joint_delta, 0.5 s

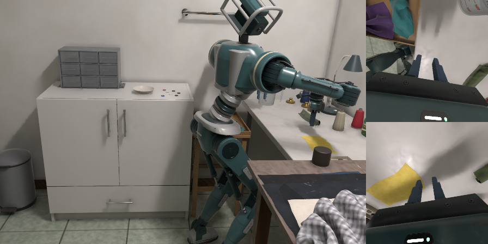R joints 76 39 -90 111 76 -86 -69, 407 -130 825, 1 0 -100, 63 78 0, 26. L joints 82 68 -93 126 -99 83 -49, 355 261 857, 1 -1 -100, 95 -30 1, 29. Torso joints 348. Base. Camera -842 -1400 1416, 36 87 -35, 93 -37 4

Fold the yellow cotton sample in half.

R502543468535493532325498 L487572495555486490485500 T499 B500500500
